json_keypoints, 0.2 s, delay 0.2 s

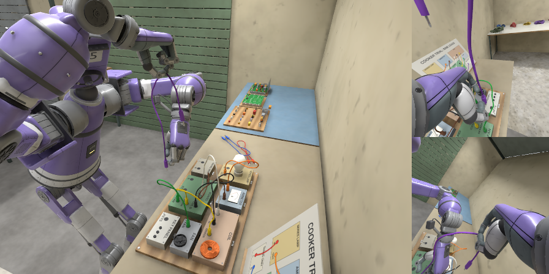R 448 -57 530, 22 30 -93, 30 88 36, 0, tips 18 39 107, 20 52 108, 7 45 63, -10 43 57. L 417 -44 242, -30 -21 -93, -64 77 3, 13, tips 17 -27 106, 17 -67 108, 7 -43 74, -10 -40 66. Base. Camera 744 -580 694, -30 81 -50, 94 35 1
{"right": {"points": [422.0, -92.7, 641.0, 445.3, -65.7, 526.0, 451.4, -48.1, 533.1], "thumb": [17.7, 38.6, 107.2], "index": [19.6, 51.6, 108.1], "middle": [6.8, 45.3, 63.1], "ring": [-9.9, 43.0, 56.8]}, "left": {"points": [452.5, -18.6, 353.9, 406.2, -30.7, 242.6, 427.3, -56.3, 241.5], "thumb": [17.1, -26.9, 106.4], "index": [17.3, -66.9, 107.6], "middle": [6.5, -43.3, 73.7], "ring": [-9.9, -39.8, 65.9]}, "base": [0.0, 0.0, 0.000]}

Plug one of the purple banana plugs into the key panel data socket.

{"right": {"points": [421.9, -92.6, 641.1, 445.3, -65.8, 526.1, 451.4, -48.0, 533.2], "thumb": [18.3, 45.0, 103.6], "index": [20.5, 46.1, 104.5], "middle": [6.8, 45.4, 63.1], "ring": [-9.9, 43.0, 56.9]}, "left": {"points": [442.9, -27.0, 354.1, 396.4, -39.0, 242.8, 417.7, -64.9, 241.8], "thumb": [17.0, -27.0, 106.4], "index": [16.9, -67.4, 107.8], "middle": [6.5, -43.4, 73.7], "ring": [-9.9, -39.7, 66.0]}, "base": [0.3, 0.2, 0.000]}
